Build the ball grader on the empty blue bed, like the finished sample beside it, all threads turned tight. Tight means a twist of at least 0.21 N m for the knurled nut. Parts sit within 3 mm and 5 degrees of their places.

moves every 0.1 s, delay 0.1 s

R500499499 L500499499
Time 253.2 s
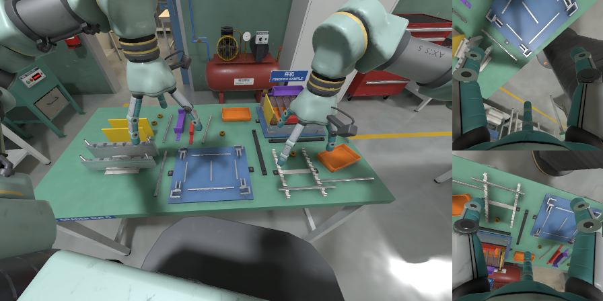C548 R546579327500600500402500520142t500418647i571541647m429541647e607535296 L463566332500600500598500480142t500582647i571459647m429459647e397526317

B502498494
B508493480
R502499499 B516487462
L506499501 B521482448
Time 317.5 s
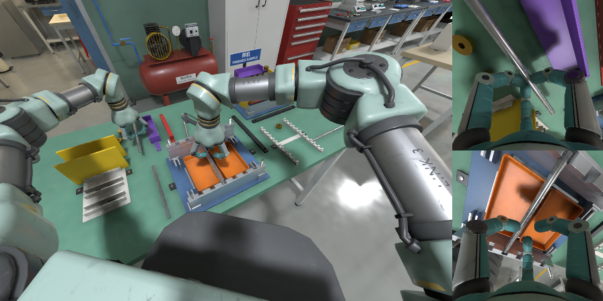C548 R487607343496600507589500547025t500479633i518510632m483510632e553533314 L402621383500600500589500545007t500514631i507492629m494492630e386555313

R501490499 L501441499
L501450499
L501462499t500489493i491510490m509510489
L501477498
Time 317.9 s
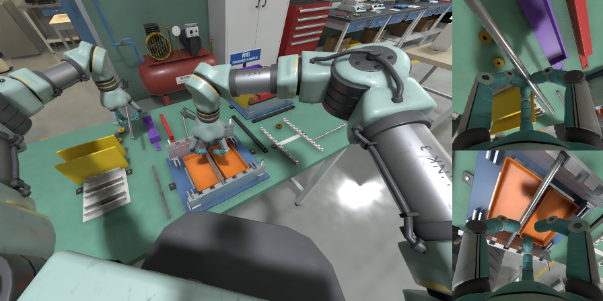C548 R486605344496600507589500547025t500479633i518510632m483510632e553532313 L402604383500600500589500545007t500514630i507492629m494492630e386547313

hold
hold
hold
hold
B504494505
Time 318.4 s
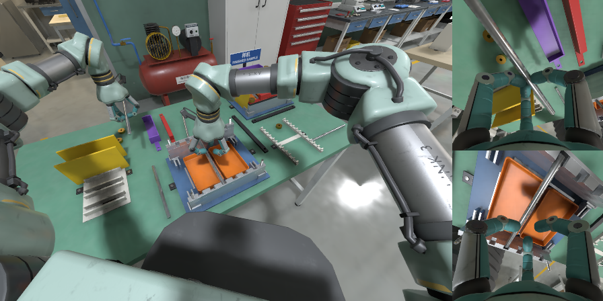C548 R487605344496600507589500547025t500479633i518510632m483510632e553532313 L402602383500600500589500545007t500514630i507492629m494492630e387546313

B512483516
B521470529
B528461538
B531457541
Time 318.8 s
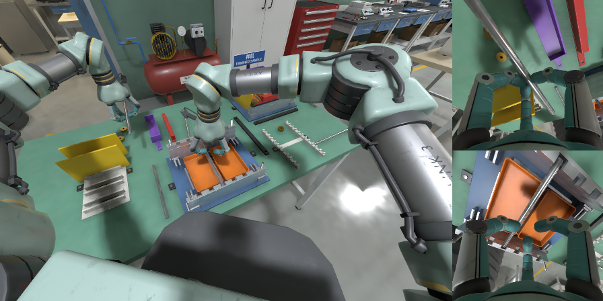C548 R488605344496600507589500547025t500479633i518510632m482510632e558532316 L403602383501600500589499545007t500514630i507492629m494492630e391546314

B530459539
L497499498500500500500 B524466532
L495499497 B515479521
B507491510
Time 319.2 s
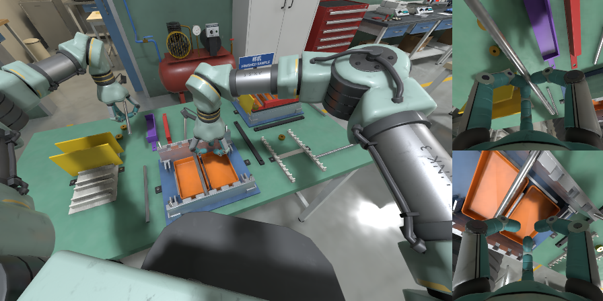C548 R485605343495600507589501547025t500479633i518510632m482510632e551532313 L401602382500600500589501545007t500514630i507492629m494492630e385546312

R496497496 B506490510
B511477520
B518463533
B524455539
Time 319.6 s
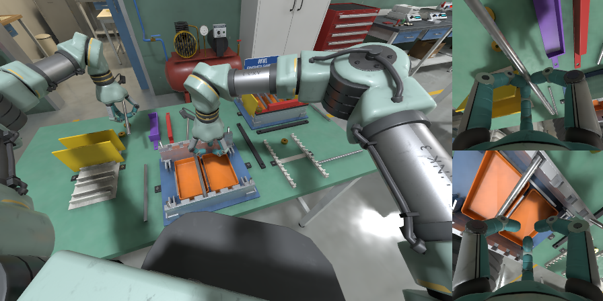C548 R487605344497600507588499547025t500479633i518510632m482510632e556532314 L403603383501600500589499545007t500514630i507492629m494492630e390546314

B525452540
B522457536
B516468528
B509484516
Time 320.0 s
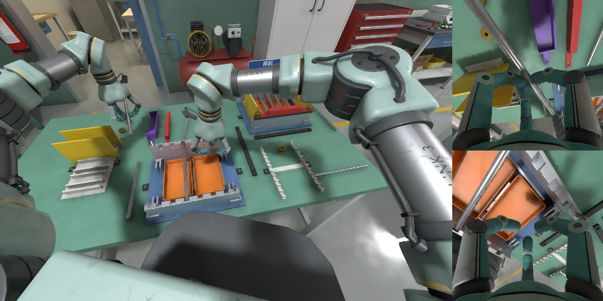C548 R486605344495600507589501546025t500479633i518510632m482510632e551532314 L401602383499600500589501545007t500514630i507492629m494492630e385546312

hold
hold
hold
hold
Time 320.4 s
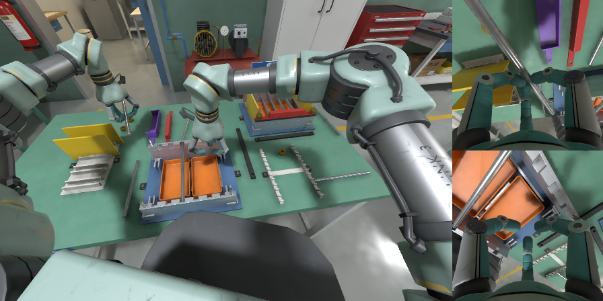C548 R486605343496600507588500547025t500479633i518510632m482510632e554532313 L402602382500600500589500545007t500514630i507492629m494492630e387546313

hold
hold
hold
hold
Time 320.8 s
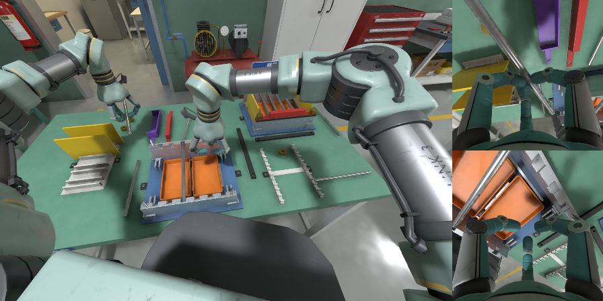C548 R487605344496600507589501546025t500479633i518510632m482510632e553532313 L402602383500600500589500545007t500514630i507492629m494492630e386546313

hold
hold
hold
R504498498500501500500i501501500m499500500 L503497497
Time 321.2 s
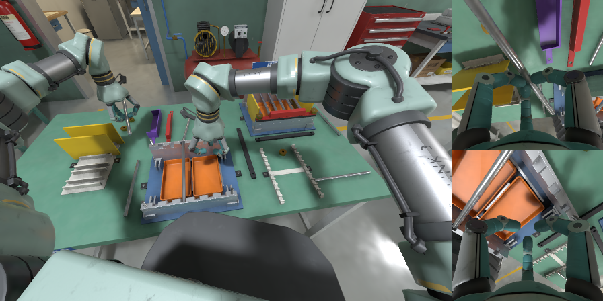C548 R487605344496600507589500547025t500479633i518510632m482510632e554532313 L402602383500600500589500545007t500514630i507492629m494492630e387546313

R514497497500506500500t500498500i502501500m498501500 L511494491501501500500
R529495496499513501500 L521490483501503500500
R551493495498522501500 L537486472502505500500
R568492493498530502500 L551483463502506501500
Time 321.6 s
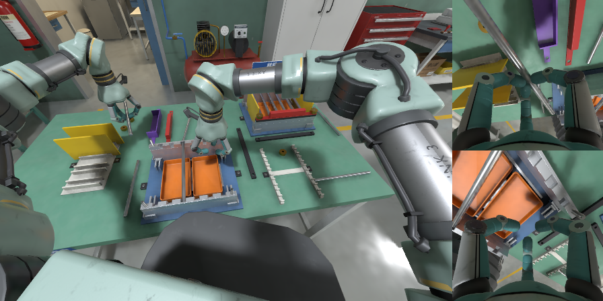C548 R492604343496600507592501539029t500477633i519511632m481511632e561531313 L406601380500600500590500543007t500514630i507492629m494492630e385545311

R581493492497536502500 L561484456503507501500
R585496492497538501500 L565487453503508501500
R586500492497539501500 L566492451502508500500
R585503492497539501500 L566497451502509500500
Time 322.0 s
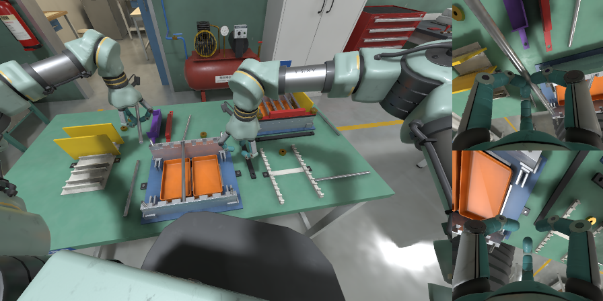C548 R517603341497600505600504499029t500477633i520511632m481511632e585530307 L425597366499600504593500536007t500514630i507492629m494492630e382544309

R586506492498539501500 L566503450502509500500
R586510491497538500500 L567508451502509501500
R586513491497538500500 L566513451502508501500
R585516492497538500500 L565517452502508501500
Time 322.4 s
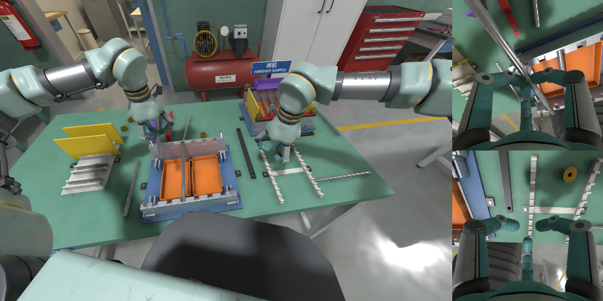C548 R546605339497600504590504456029t500477633i520511632m481511632e607533296 L447598350498600507597500526007t500514630i507492629m494492630e387546314

R584519492498538500500 L562521454502508500500
R583522492498538500500 L556523458502507500500
R582525492498537499500 L542524469502505500500
R581528492498536499500 L526522480501503500500
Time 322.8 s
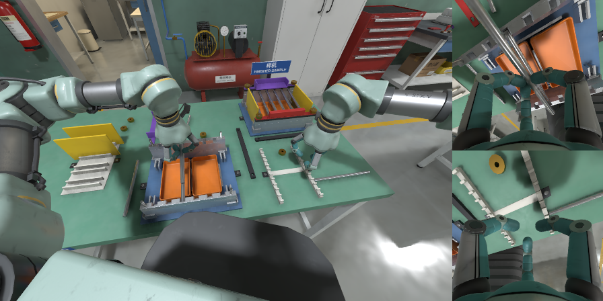C548 R570611337498600502566503425029t500477633i520511632m481511632e619537286 L464605338498600510598500518007t500514630i507492629m494492630e396549322

R578530492498535499500 L512516490
R572530493499533499500 L504508495
R556527494499526499500
R538523495500517499500
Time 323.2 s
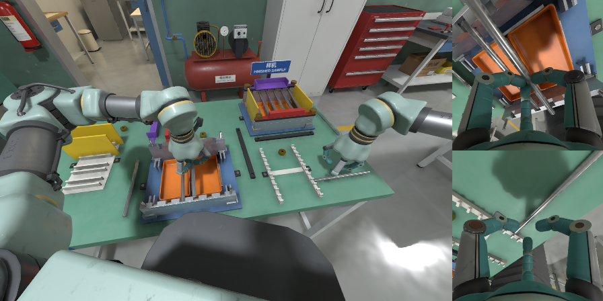C548 R599622334499600500527500404029t500477633i520511632m481511632e631546272 L471611333498599511599500516007t500514630i507492629m494492630e402554326

R520515497500509499500
hold
hold
hold
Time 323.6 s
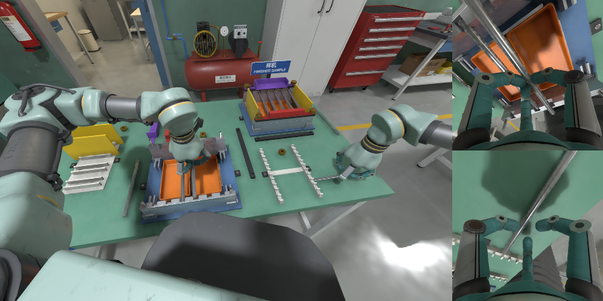C548 R606628334499600500516500401029t500477633i520511632m481511632e632548271 L471611333498599511599500516007t500514630i507492629m494492630e402554326

hold
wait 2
R497498500 L498499500
hold
hold
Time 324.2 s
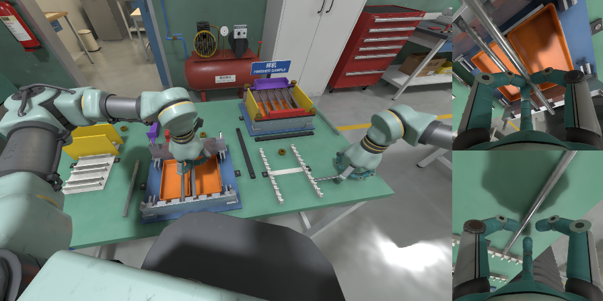C548 R606628334500600500516500401029t500477633i520511632m481511632e632548271 L471611333498599511599500516007t500514630i507492629m494492630e402554326

hold
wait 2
R501499499 L501498499
R503499498 L502498499
R503501498 L503500499
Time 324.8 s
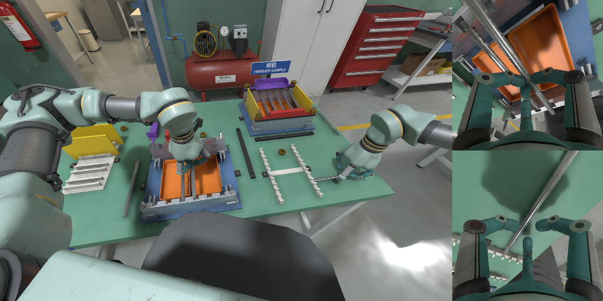C548 R606628334500600500516500401029t500477633i520511632m481511632e632548271 L471611333498599510599500516007t500514630i507492629m494492630e402554326

R502503498 L502502499
R500504499 L500504499
R500505499 L499505499
R499505499 L499505499
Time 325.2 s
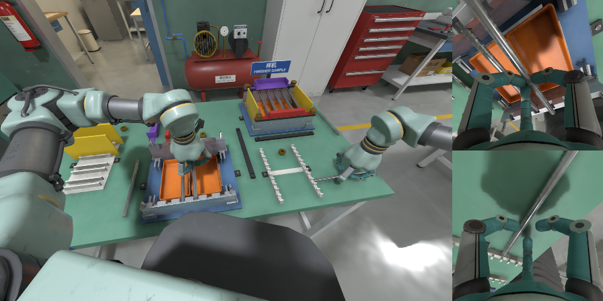C548 R607629334500600500516500401029t500477633i520511632m481511632e632549271 L472613333498599511599500516007t500514630i507492629m494492630e403555326

R499505499 L499505498
R499505499 L500504498
R500505499 L500504499
R500506499 L500504499
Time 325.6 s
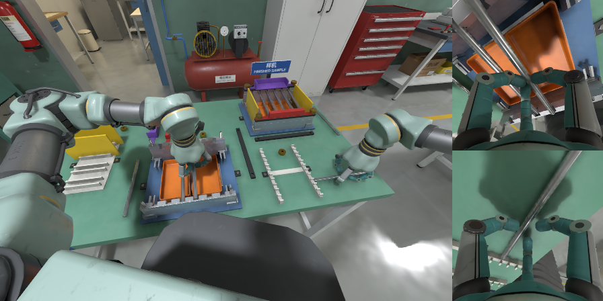C548 R607631334500600500516500401029t500477633i520511632m481511632e632550271 L472615333498599510599500516007t500514630i507492629m494492630e403556326

R500505499 L499505499
R499504499 L499505499
L499505499
L499503499
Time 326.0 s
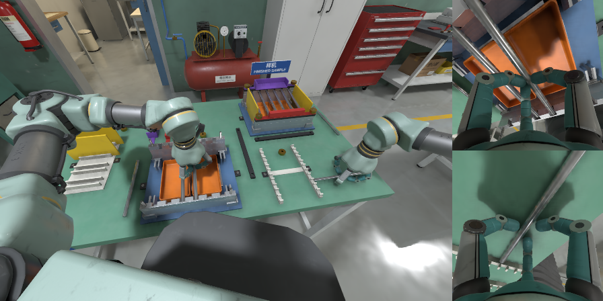C548 R607633334500600500516500401029t500477633i520511632m481511632e632552271 L472617333498599511599500516007t500514630i507492629m494492630e403557326

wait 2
R499499499
R499500499500501499500t500505500i497498500m503498500 Li490509490m510509489
Rt500512500i490494500m510494500 Lt500493496i495506494m505506493
Rt500504498i496497498m504498498 Lt500501500i504501500m496501500
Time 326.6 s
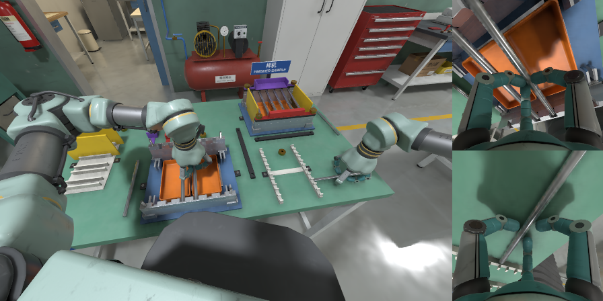C548 R607634334500600500515500401026t500479633i518511632m482510632e631552271 L472618333498599511599500516007t500514630i507492629m494492630e403558326

Rt500499500i498499500m502499500 Lt500506502i510497503m489497503
Ri496497500m504497500 Lt500507502i512496504m488496503
Ri497498501m503498501 Lt500506502i512497504m488497503
Ri496498500m504497500 Lt500503501i505499501m494499501
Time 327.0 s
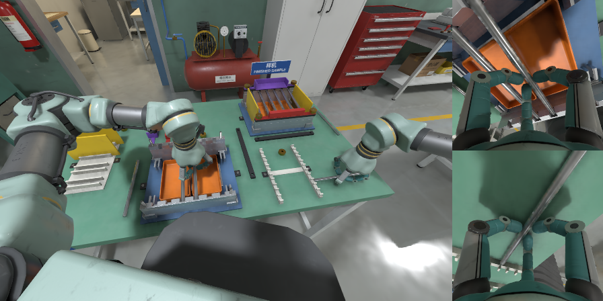C548 R607634334500600500515500401016t500481633i513507633m487508633e631552272 L472618333498599511599500516023t500520632i516489632m484490632e403558326

Rt500506497i495497496m505497496 Lt500500501m499500500
Rt500511494i489493491m511493491 Lt500499500i499501500
Rt500516490i484490485m516490485
R500496499t500514491m513491487 L499497500
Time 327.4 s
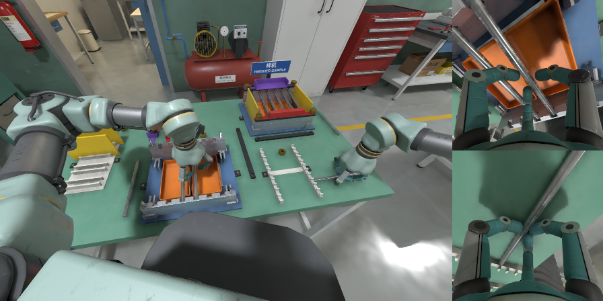C548 R607634334500600500515500401009t500483632i508506630m492506630e631552272 L472618333498599510599500516027t500522633i519489632m481489632e403558326

R499483499t500515491i486490487m514490487 L498486502
R495468499501501500500t500514492 L496473509500501500500t500502500i501499500m499499500
R477457500501507501500t500513493i487490488 L490466528499503500500
R457454499501515501500t500512493i488490488m512489488 L484467549498504500500
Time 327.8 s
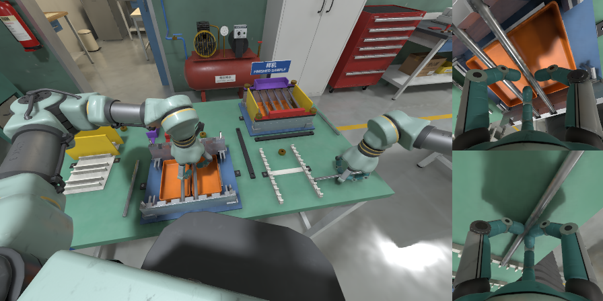C548 R606629334500600500514500401006t500485631i506507630m494507630e632548271 L471613335498599510599500515028t500522633i519489633m481489632e401553325

R437458499501522501500t500511494i489490489m511490490 L477475568496505500500i501499500m499500500
R425463499502526500500t500510494i490490490m510490490 L474484578496506499500
R419469500502529500500i490491490m509491490 L472495581496507499500
R416472499502530501500t500509495i491491491m508491491 L472507580497507500500
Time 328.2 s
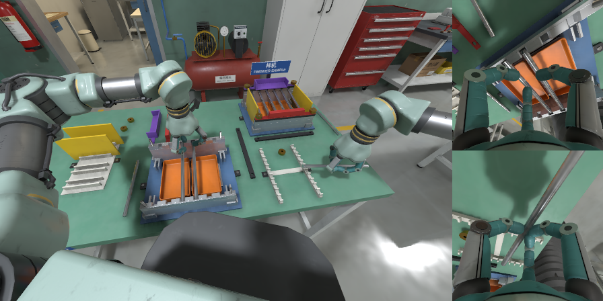C548 R589617334500600502494502400006t500485631i506507631m494507630e628544276 L465606353498600507599501510030t500523633i520488633m480488632e400548325

R415476499502531502500i491492491m508491492 L474522576498506500500
R416479498502531502500i492492492e456493544 L476535572498506500500
R419483498502529502500m507492492e453496543 L478542564498505500500
R423485498502528502500 L480542558498505500500
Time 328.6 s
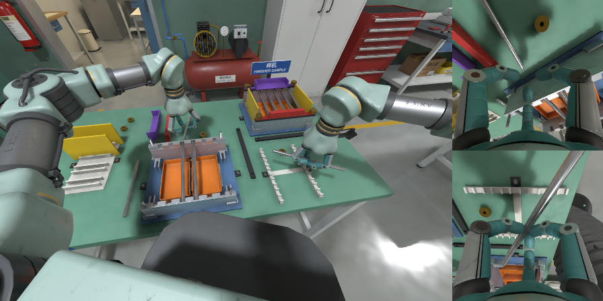C548 R558608334500600505456504410006t500485631i506507631m494507630e613541292 L456613382500600502600500502030t500523633i520488633m480488632e410551329

R423487498501528503500t500508495 L484538547499504500500
R420488498502529503500 L488533535500503500500
R417488498502530503500 L493524520
R415489498502531503500 L497513509
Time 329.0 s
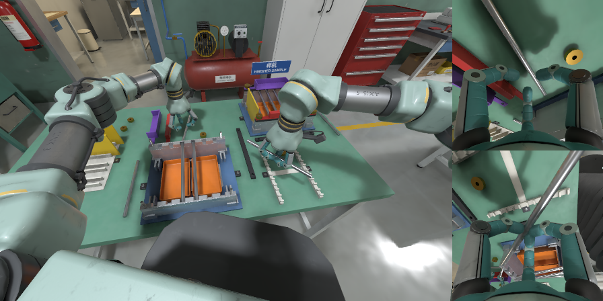C548 R532604334499600506430504429006t500485631i506507631m494507630e594541305 L451625398500600499600500498030t500523633i520488633m480488632e423558333

R414490498502532503500 L499504502501501501500
R413492498502532504500
R416500499502530504500
R422512499502528504500
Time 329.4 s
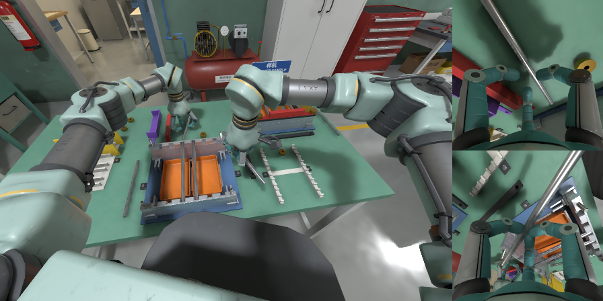C548 R503602334499600509409503458006t500485631i506507631m494507630e569543314 L450628400500600500600500497030t500523633i520488633m480488632e425559334

R437521498501523503500
R457525498501516502500
R477521499501509502500
R491512499
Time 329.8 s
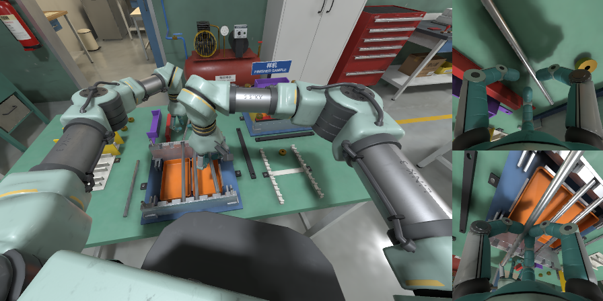C548 R483609334499599510402501482006t500485631i506507631m494507630e553550315 L451628400500600500600500497030t500523633i520488633m480488632e426558334

R498504499501502501500
hold
hold
hold
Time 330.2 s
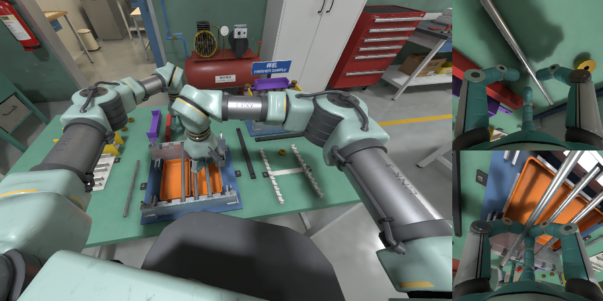C548 R482611334498599511401500485006t500485631i506507631m494507630e552551315 L451628400499600500600501497030t500523633i520488633m480488632e425558334

hold
hold
R502498498 L501498497
R503498498 L502498496
hold
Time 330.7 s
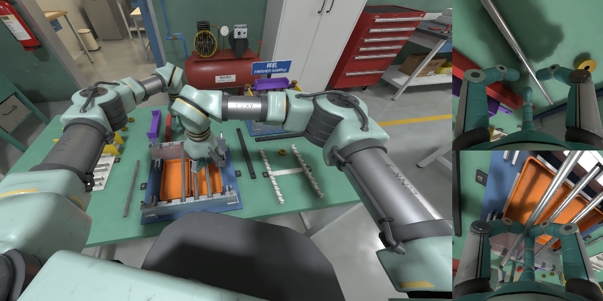C548 R482611334498599511401500485006t500485631i506507631m494507630e552551315 L451628399500600500600500497030t500523633i520488633m480488632e425558334

hold
hold
hold
R501498500499501500500 L502498498
R502498500498502500500 L502498498500501499500
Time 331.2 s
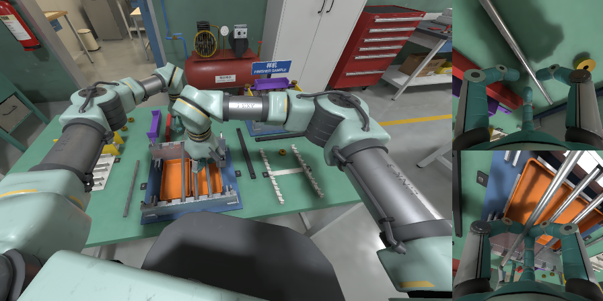C548 R482611334498599511401500485006t500485631i506507631m494507630e552551315 L451628399500600500600500497030t500523633i520488633m480488632e425558334

R501500500498502500500 L503500498
R501502499 L502503498
R501504499 L501505498
R501505499 L501505498
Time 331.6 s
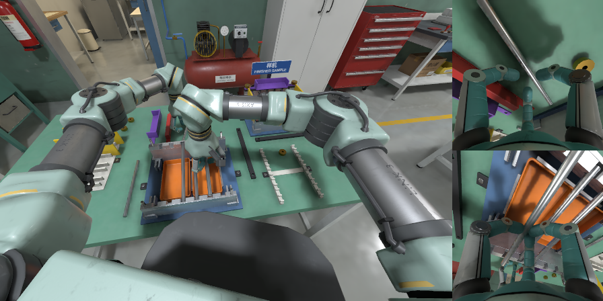C548 R482612334499600509401500487006t500485631i506507631m494507630e552552315 L451629399500600500600500496030t500523633i520488633m480488632e425559334

R501505499 L501505498
R501505499 L501505498
R501504499 L500505498
R501504499 L500505498
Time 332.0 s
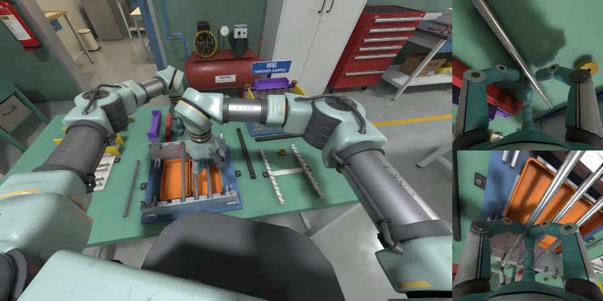C548 R482614335499600509401500487006t500485631i506507631m494507630e552554315 L452631399500600500600500496030t500523633i520488633m480488632e426561334

R501504499 L500505498
R501505498 L501504498
R500505498
R501505498 L501500497
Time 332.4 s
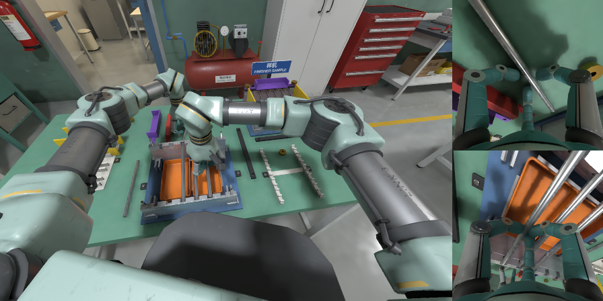C548 R482616335499600509401500487006t500485631i506507631m494507630e552555315 L451633399500600500600500496030t500523633i520488633m480488632e426562334

hold
hold
hold
L501499498
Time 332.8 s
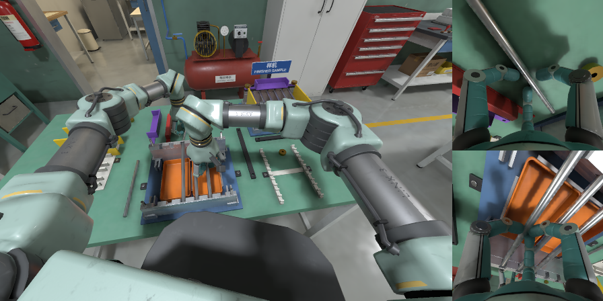C548 R482617335499600509401500487006t500485631i506507631m494507630e552556315 L451633399500600500600500496030t500523633i520488633m480488632e426562334

R501499499m507493493 L501500498500499501500t500495500i496502500m503502500
Rt500505497i497495495m503495496 L501500498t500488500i490506500m510506500
Rt500499500i505500500m494500500 Lt500497498i495503497m504503498
Rt500495501i511503502m489503502 Lt500499500i498502500m502501500
Rt500494501i512504502m488504502 Lt500502500i496503500m504503500
